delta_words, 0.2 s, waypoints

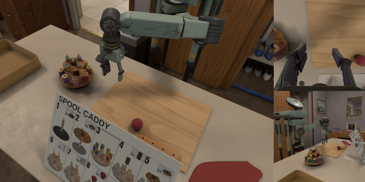R -76 563 616, -1 100 0, 84 1 -55, 64. Base. Camera 709, 4 73 68, 100 -5 0

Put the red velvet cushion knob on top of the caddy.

R right 27 down 8 near 36 ccw 9
